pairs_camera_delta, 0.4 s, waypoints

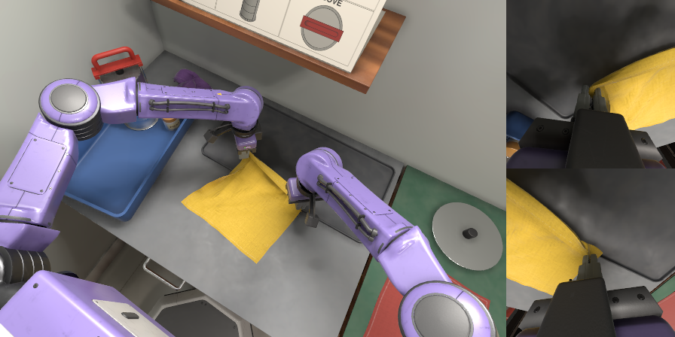R 126 93 797, -5 45 89, 99 -9 10, 2. L -29 -47 860, -4 45 89, 21 88 -44, 10. Base. Camera 798, 4 -45 -89

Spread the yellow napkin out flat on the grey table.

R: position x=-3 y=-4 z=+3 rotation rx=-0.2 ry=+0.1 rz=-0.1 grip=-2 | L: position x=+4 y=-2 z=+2 rotation rx=+1.4 ry=-7.5 rz=-14.4 grip=-3 | base forward=+0 left=+0 turn_left=+0.0
